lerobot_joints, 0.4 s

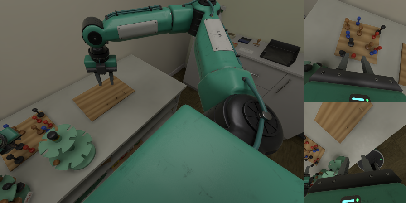R joints 106 50 -100 113 98 -81 96, 545 -208 306, 7 8 -99, -55 -83 -11, 39. L joints 87 43 -105 103 -133 67 -94, 682 229 153, 56 11 -82, 19 -98 0, 40. Torso joints 695. Base. Camera 109 -55 681, 44 -45 -78, -71 -70 0
{"right_j1.pos": 105.9, "right_j2.pos": 49.7, "right_j3.pos": -100.5, "right_j4.pos": 112.9, "right_j5.pos": 98.5, "right_j6.pos": -81.5, "right_j7.pos": 96.1, "right_grip.pos": 35, "left_j1.pos": 86.6, "left_j2.pos": 43.0, "left_j3.pos": -105.1, "left_j4.pos": 103.3, "left_j5.pos": -133.5, "left_j6.pos": 66.8, "left_j7.pos": -94.2, "left_grip.pos": 37, "t1.pos": 695.3, "forward.pos": 0.0, "left.pos": 0.0, "turn_left.pos": 0.0}

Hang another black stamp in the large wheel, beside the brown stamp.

{"right_j1.pos": 105.9, "right_j2.pos": 49.7, "right_j3.pos": -100.5, "right_j4.pos": 112.9, "right_j5.pos": 98.5, "right_j6.pos": -81.5, "right_j7.pos": 96.1, "right_grip.pos": 35, "left_j1.pos": 84.4, "left_j2.pos": 36.7, "left_j3.pos": -103.6, "left_j4.pos": 90.5, "left_j5.pos": -131.9, "left_j6.pos": 71.9, "left_j7.pos": -86.3, "left_grip.pos": 37, "t1.pos": 695.3, "forward.pos": 0.0, "left.pos": -0.1, "turn_left.pos": 0.0}
